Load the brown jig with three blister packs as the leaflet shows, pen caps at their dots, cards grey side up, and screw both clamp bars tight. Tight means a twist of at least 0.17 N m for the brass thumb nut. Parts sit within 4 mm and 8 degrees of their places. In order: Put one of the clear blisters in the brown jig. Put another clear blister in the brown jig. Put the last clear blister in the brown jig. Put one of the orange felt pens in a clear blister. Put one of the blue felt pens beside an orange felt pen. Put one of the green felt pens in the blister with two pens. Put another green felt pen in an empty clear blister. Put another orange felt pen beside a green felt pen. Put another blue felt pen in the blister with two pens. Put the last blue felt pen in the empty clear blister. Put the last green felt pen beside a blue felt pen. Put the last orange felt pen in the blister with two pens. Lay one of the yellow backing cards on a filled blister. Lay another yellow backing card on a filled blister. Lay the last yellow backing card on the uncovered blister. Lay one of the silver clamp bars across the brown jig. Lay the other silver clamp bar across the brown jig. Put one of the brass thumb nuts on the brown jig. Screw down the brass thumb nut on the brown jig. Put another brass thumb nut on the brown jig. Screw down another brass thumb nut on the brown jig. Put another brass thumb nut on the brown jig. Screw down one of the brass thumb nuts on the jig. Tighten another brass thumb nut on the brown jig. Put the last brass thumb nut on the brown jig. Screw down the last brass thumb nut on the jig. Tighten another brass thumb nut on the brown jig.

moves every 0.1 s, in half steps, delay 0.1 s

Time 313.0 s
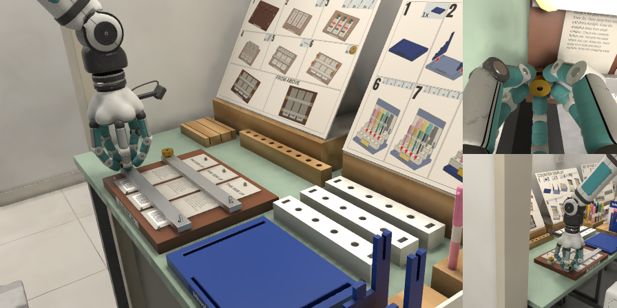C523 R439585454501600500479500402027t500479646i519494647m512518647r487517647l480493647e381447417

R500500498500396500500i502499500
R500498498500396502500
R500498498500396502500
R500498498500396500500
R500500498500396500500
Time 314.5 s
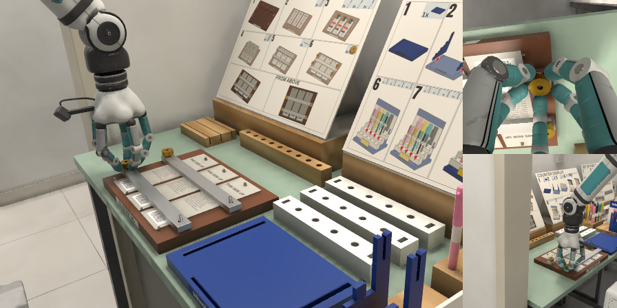C523 R439585454499600500540501592028t500478646i521493646m513518647r487518647l479493647e382447418

R500498498500392500500
R500500498500392500500
R500498498500392500500
R500498498500392500500
R500498498500390500500
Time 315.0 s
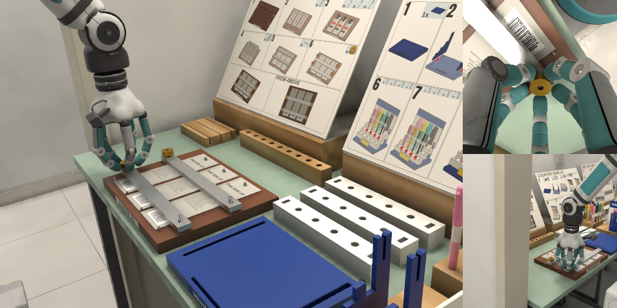C523 R439585454500600499443501582028t500478646i521493646m513518647r487518647l479493647e382447418

R500500498500392500500
R500500498500394500500
R500498498500396500500
R500498498502396500500
R498498498502410502500
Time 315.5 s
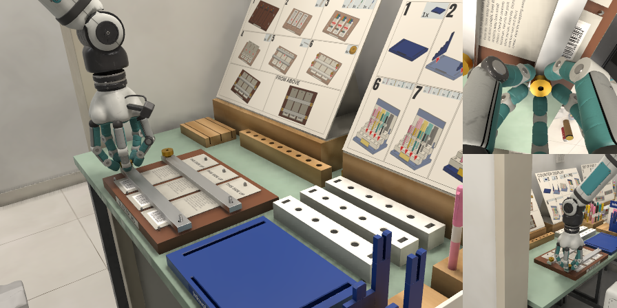C523 R439585454501600499400501498028t500478646i521493646m513518647r487518647l479493647e381447418

R500498498500448500500
R500500498500482500500
R500500498
hold
Rt500502500i498501500m498497499r502497499l503501499
R500498498500502500500t500504500i496502500m497495499r503495499l505502499
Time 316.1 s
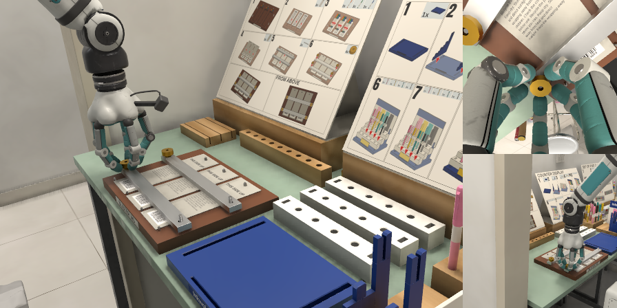C523 R439585454501600500406501465028t500478646i521493646m513518647r487518647l479493647e381447418

R500498498500504500500m497495500r503495500l505502500
R500498498500508500500t500504500i496502500m499498500r503496500l504502500
R500498498500522500500t500504501i499500500m500501500r500501500l499500500
R500500498500556500500t500501499i498501498m497497498r502497498l503501498
R500500498500588500500t500503498i493502496m494492496r504492496l508502496
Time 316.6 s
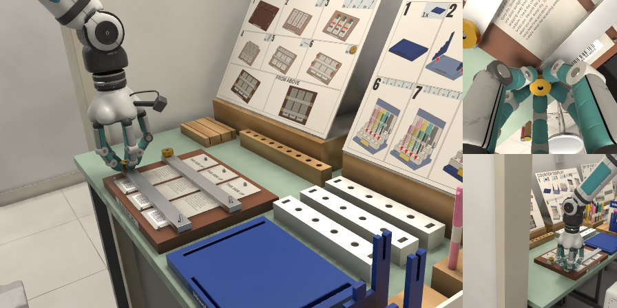C523 R439585454501600499404500473021t500482647i518494647m512516647r489515648l482494647e381447418

R500500498500602500500t500506495i489504494m491489493r507488493l513504494
R500498498500604500500t500508496i488505494m490489493r508488493l513504494
R500498498500604500500t500508496r507489493
R500498498500604500500
R500498498500606500500l512505493
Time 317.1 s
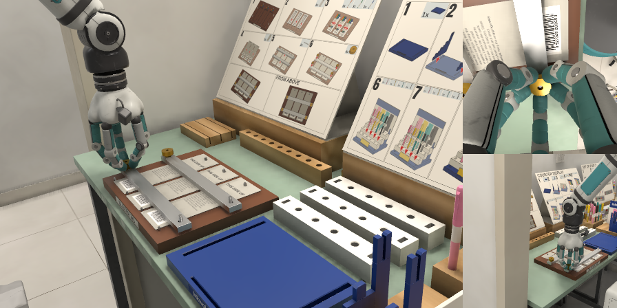C523 R439585454500600499414500550019t500483646i517494646m512514647r490514646l484494647e381447418

R500498498500608500500i489504494
R500498498500608500500
R500498498500608500500
R500498500500610500500
R500498500500610500500
